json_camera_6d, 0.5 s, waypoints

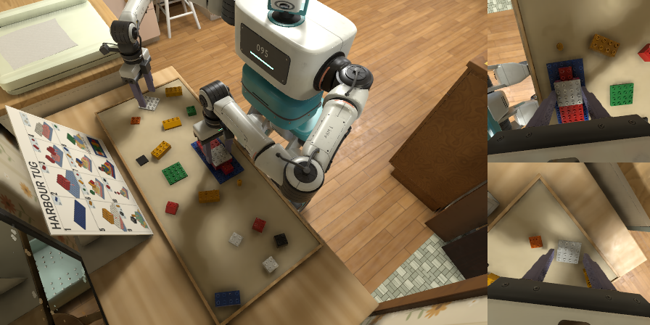R -364 -250 1054, -3 54 84, 22 -82 53, 74. L -82 -29 922, -3 54 84, -82 47 -33, 63. Base. Camera 816, 2 -54 -84
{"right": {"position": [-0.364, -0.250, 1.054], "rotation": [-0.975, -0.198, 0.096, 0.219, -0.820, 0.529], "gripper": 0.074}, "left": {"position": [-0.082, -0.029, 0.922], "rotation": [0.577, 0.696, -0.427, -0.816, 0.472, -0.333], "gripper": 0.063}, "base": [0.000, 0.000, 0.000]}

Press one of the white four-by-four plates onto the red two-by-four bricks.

{"right": {"position": [-0.364, -0.240, 1.068], "rotation": [-0.975, -0.198, 0.096, 0.219, -0.820, 0.528], "gripper": 0.074}, "left": {"position": [-0.082, -0.028, 0.924], "rotation": [0.577, 0.696, -0.427, -0.816, 0.472, -0.333], "gripper": 0.078}, "base": [0.000, 0.000, 0.000]}
